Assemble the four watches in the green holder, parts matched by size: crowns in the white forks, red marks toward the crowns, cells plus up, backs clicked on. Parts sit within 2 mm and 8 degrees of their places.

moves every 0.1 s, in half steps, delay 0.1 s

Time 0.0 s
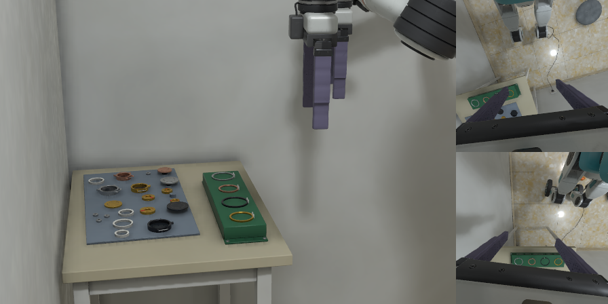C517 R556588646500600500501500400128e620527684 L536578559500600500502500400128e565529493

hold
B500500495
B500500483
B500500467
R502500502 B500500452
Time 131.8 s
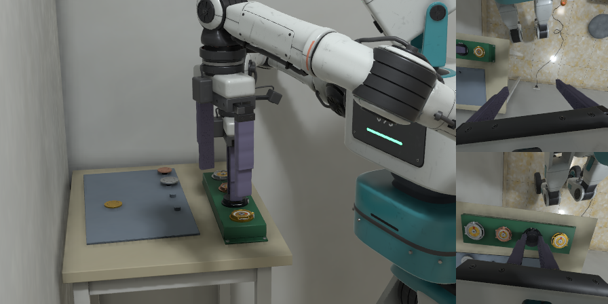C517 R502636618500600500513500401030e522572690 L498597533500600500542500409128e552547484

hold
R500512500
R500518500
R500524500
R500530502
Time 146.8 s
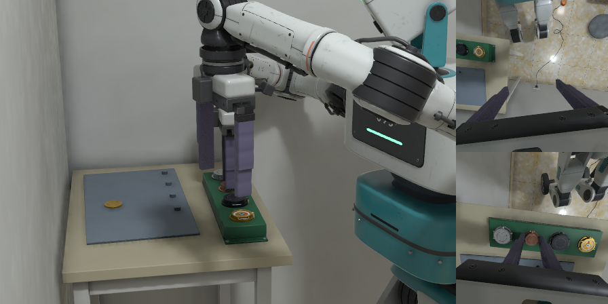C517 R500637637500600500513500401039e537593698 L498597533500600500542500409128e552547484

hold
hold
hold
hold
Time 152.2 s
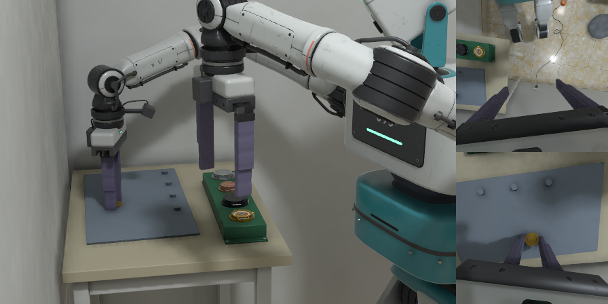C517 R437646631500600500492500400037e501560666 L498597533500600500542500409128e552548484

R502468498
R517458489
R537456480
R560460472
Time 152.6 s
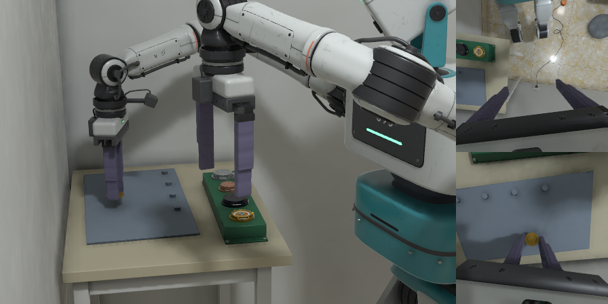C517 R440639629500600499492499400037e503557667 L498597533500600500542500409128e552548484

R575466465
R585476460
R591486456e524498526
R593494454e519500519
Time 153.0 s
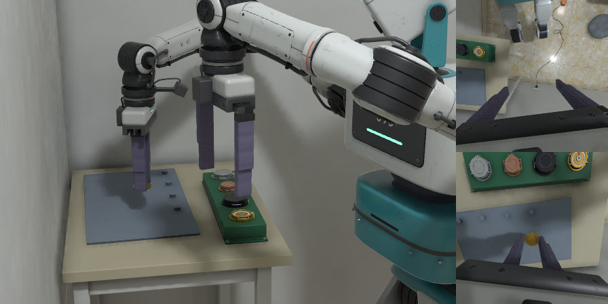C517 R457632621499600500492500400037e509554673 L498597533500600500542500409128e552548484

R595498454e515498513
R595500454e510496507
R595500452500500498500
R595500452
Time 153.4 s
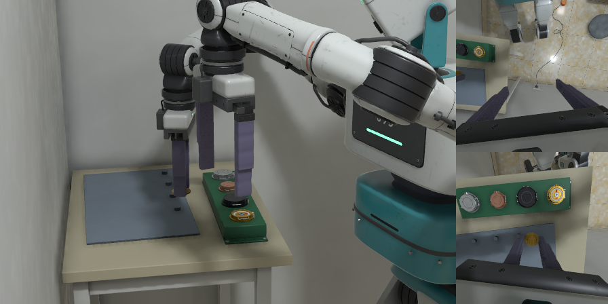C517 R478631611499600500492500400037e513553677 L498597534500600500542500409128e552548484

R593500454
R585500458
R577502461
R560502468
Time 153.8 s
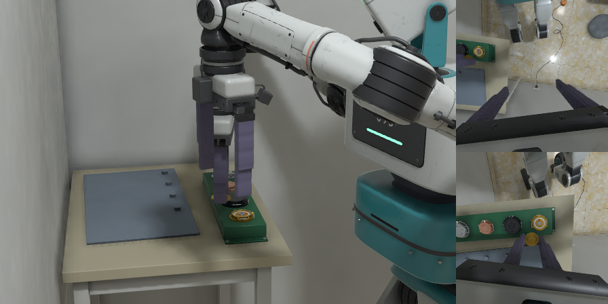C517 R498631602499600500492500400037e513548674 L498597534500600500542500409128e552548484

R544500479
R523500488
hold
hold
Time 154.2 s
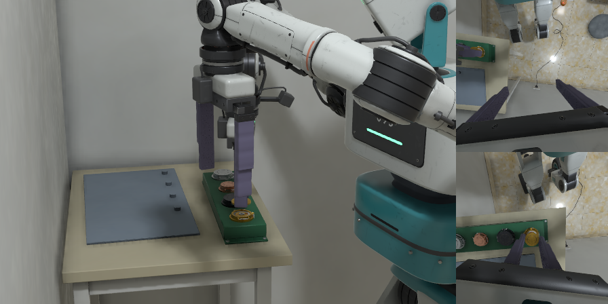C517 R506631598500600500492500400037e513543669 L498597534500600500542500409128e552548484

R500500500
hold
hold
hold
R500516500
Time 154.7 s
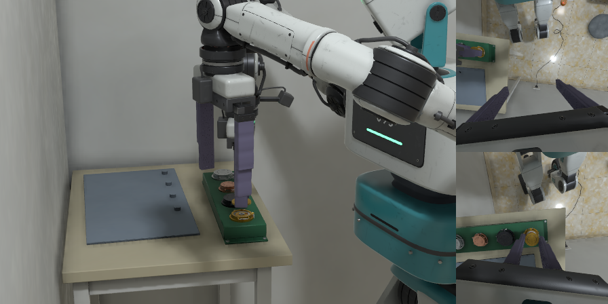C517 R506632598500600500492500400037e513543670 L498597534500600500542500409128e552548484

R500532500
R500528500
R500514500500500500506
hold
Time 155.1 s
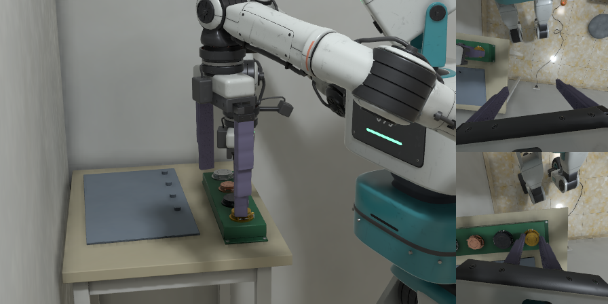C517 R506637597500600500492500400037e511544668 L498597533500600500542500409128e552548484

hold
hold
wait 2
R500494500
R500488500500500500479
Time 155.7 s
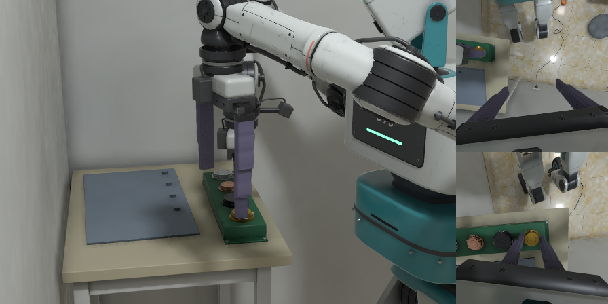C517 R506637598500600500492500400043e511544668 L498597533500600500542500409128e552548484

R500490500
hold
hold
hold
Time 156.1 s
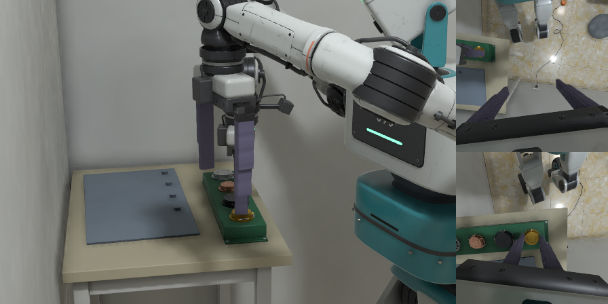C517 R506635598500600500492500400029e512544669 L498597533500600500542500409128e552548484

hold
R500502500
R500508500
R500512500
R500510500
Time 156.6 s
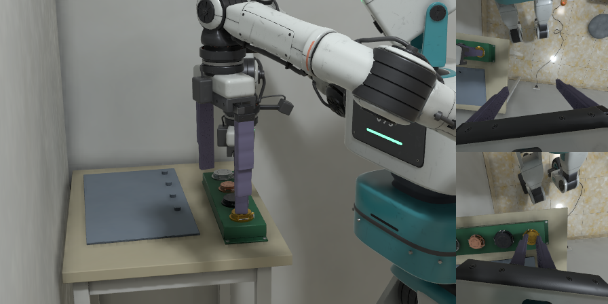C517 R506636598500600500492500400022e511544669 L498597533500600500542500409128e552548484

hold
hold
R500512500
R500518500
R500524500
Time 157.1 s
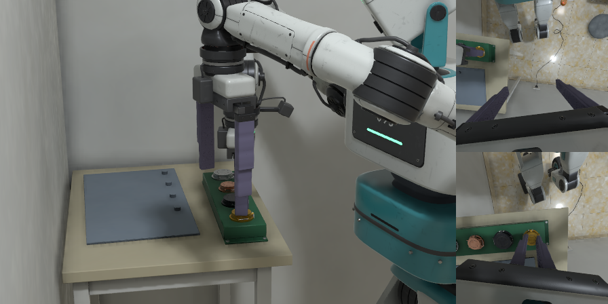C517 R506636598500600500492500400022e511544668 L498597534500600500542500409128e552547484

R500528500
R500528500
hold
hold
hold
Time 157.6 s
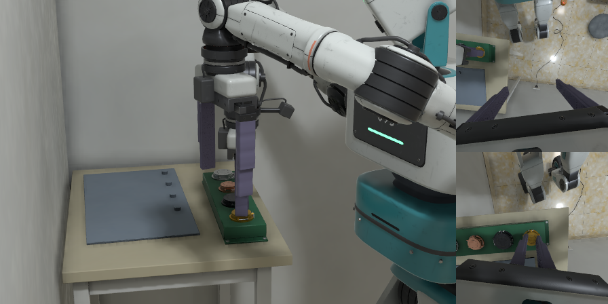C517 R506637598500600500492500400022e511544668 L498597534500600500542500409128e552548484

R500506500e498508504
R500486500498500500527e505504508
R498468502500496500500e511498513
R496454506500490500540
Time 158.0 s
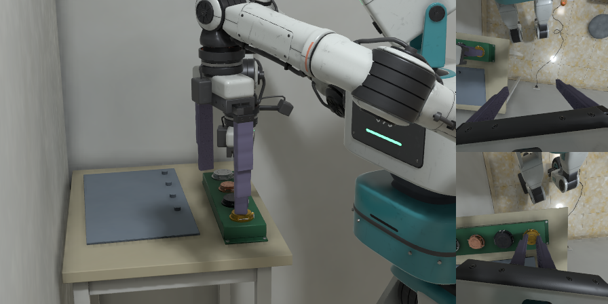C517 R506635598500600500493500400022e511545669 L497597533500600500542500409128e552548484

R481444515500486500540
R466432528500482500540
R449428543500480500540
R438432554500480500540
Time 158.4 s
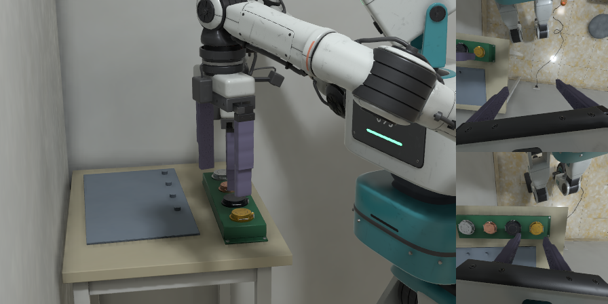C517 R500621602500600500505500400071e516546674 L498597533500600500542500409128e552548484

R442446552500484500540
R453462543502490500528
R472480526502494500500
hold
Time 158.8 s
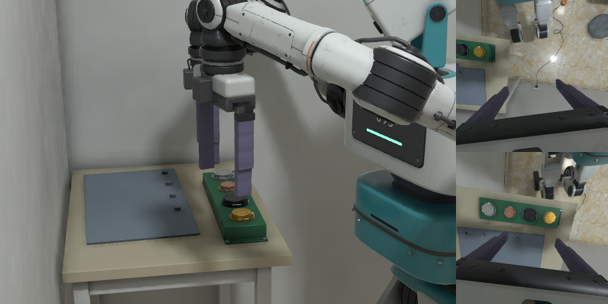C517 R489610613500600499515499401128e520551681 L498597534500600500542500409128e552548484

hold
hold
hold
hold
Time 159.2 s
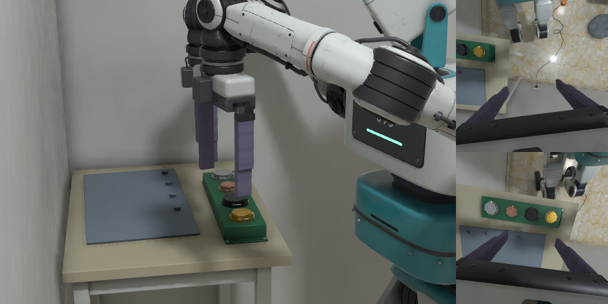C517 R488610613500600499516499401128e520551681 L498597533500600500542500409128e552548484

hold
hold
hold
hold
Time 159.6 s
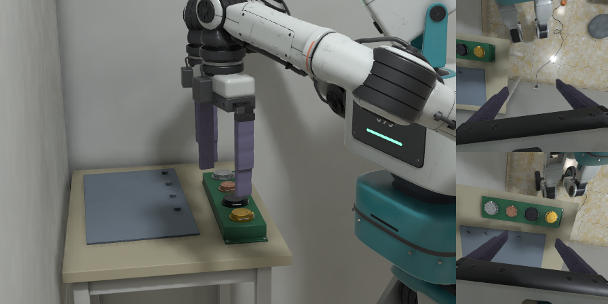C517 R488610613500600499516499401128e520551681 L498597533500600500542500409128e552548484

hold
hold
hold
hold
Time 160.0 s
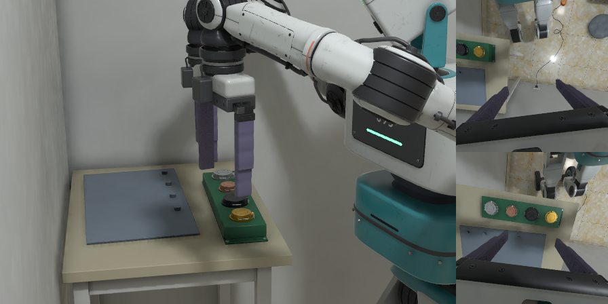C517 R488610613500600499516499401128e520551681 L498597534500600500542500409128e552548484

done
